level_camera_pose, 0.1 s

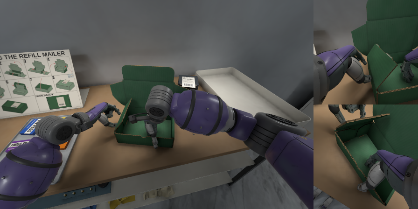R -18 442 284, 10 94 -34, -29 35 89, 69, tips 15 5 124, 21 88 125, 4 89 125, -13 90 121. L -171 403 358, 51 82 26, 4 28 -96, 25, tips 13 -19 124, 15 -75 125, 6 -43 74, -10 -40 66. Base. Head -4 42. Camera 474, 0 67 74, 100 0 0
R496611321510594466471535589069t500500500i500500500m500500500r500500500 L457601340551582526504528404025t500500500i500500500m500500500r500500500 B500500500 E500500

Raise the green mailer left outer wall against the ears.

R496614320512592463471539587079i503519497m500501500r500499500 L457600339552577537501543410025t504500500m500500501
